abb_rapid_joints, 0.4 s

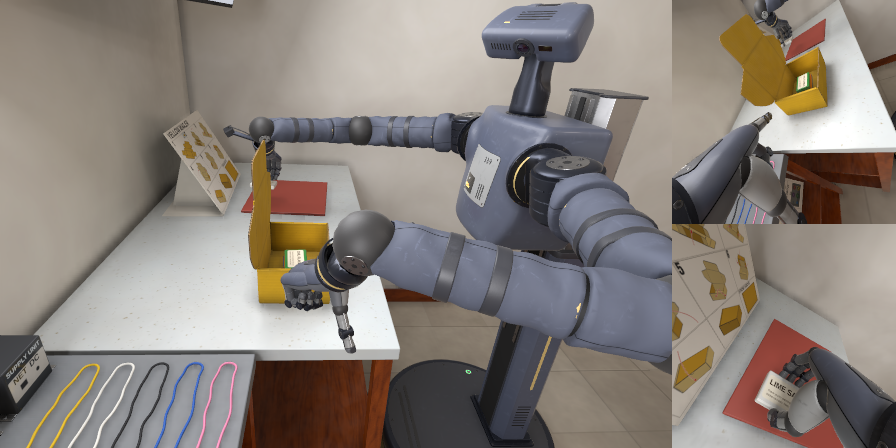R joints 82 33 -77 58 44 -105 117, 672 -394 902, 12 -2 -99, -13 -99 0, 45, tips 15 17 124, 21 76 125, 4 77 126, -12 77 122, -27 72 109. L joints 76 81 -72 105 112 -62 -38, 480 337 936, 2 -3 -100, -54 84 -4, 96, tips 17 31 114, 27 -146 94, 5 -40 64, -9 -38 59, -21 -38 54. Torso joints 616. Base. Camera 488 813 1326, -5 -90 -43, -100 4 4
T_ROB_R: MoveAbsJ [81.7,33.3,-77.3,57.6,43.6,-105.4,116.9], vmax, fine, tool0;
T_ROB_R: g_MoveTo 44.8;
T_ROB_R: Set_thumb [14.7,16.5,124.3];
T_ROB_R: Set_index [20.9,76.2,125.4];
T_ROB_R: Set_middle [4.1,76.5,125.5];
T_ROB_R: Set_ring [-12.1,77.0,121.6];
T_ROB_R: Set_little [-27.0,71.7,109.1];
T_ROB_L: MoveAbsJ [75.7,80.6,-72.2,105.2,111.8,-62.0,-37.9], vmax, fine, tool0;
T_ROB_L: g_MoveTo 96.0;
T_ROB_L: Set_thumb [17.0,31.4,113.7];
T_ROB_L: Set_index [26.8,-145.7,94.4];
T_ROB_L: Set_middle [5.3,-40.1,64.1];
T_ROB_L: Set_ring [-9.3,-37.8,58.9];
T_ROB_L: Set_little [-21.3,-37.9,54.3];
Set_torso [616.5];
Set_base [0.0,0.0,0.0];

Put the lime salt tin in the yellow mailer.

T_ROB_R: MoveAbsJ [81.6,43.0,-77.8,84.0,46.5,-108.6,114.9], vmax, fine, tool0;
T_ROB_R: g_MoveTo 29.8;
T_ROB_R: Set_thumb [15.5,37.1,120.4];
T_ROB_R: Set_index [20.6,64.6,123.5];
T_ROB_R: Set_middle [4.6,68.7,123.4];
T_ROB_R: Set_ring [-12.7,74.8,120.9];
T_ROB_R: Set_little [-27.1,71.5,109.1];
T_ROB_L: Set_thumb [17.1,31.2,113.8];
T_ROB_L: Set_index [26.9,-146.8,92.9];
T_ROB_L: Set_middle [5.3,-39.8,64.3];
T_ROB_L: Set_ring [-9.5,-37.9,59.0];
T_ROB_L: Set_little [-20.6,-37.3,54.8];
Set_base [0.1,0.0,0.0];
